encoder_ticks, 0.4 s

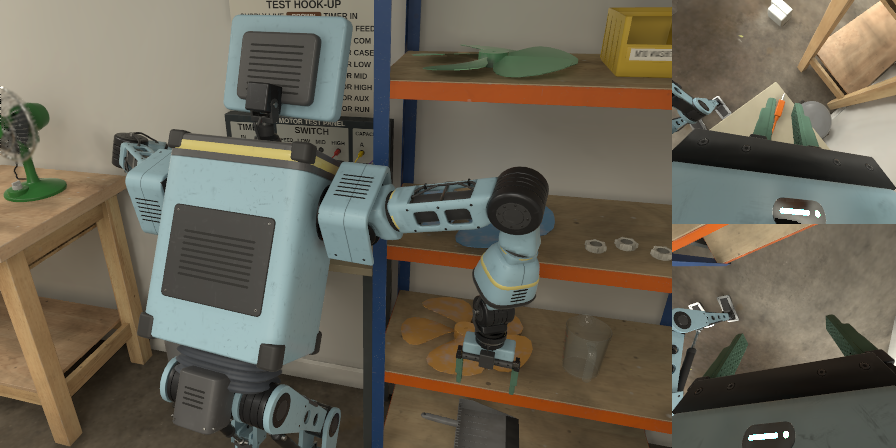R joints 51 115 -97 125 -126 19 -146, 103 -545 713, 0 -1 -100, 1 -100 1, 110. L joints 128 63 -114 121 95 -112 -165, 334 390 885, -45 43 -78, 69 72 0, 24. Torso joints 383. Base. Camera -914 -599 1611, 83 35 -44, 37 -93 -3
2624,3356,940,3467,616,2265,384,110,3505,2760,755,3424,3132,771,170,24,383,0,0,2048

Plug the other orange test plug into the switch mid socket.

2622,3362,944,3471,620,2263,380,110,3495,2711,669,3423,3071,819,145,24,380,0,0,2048
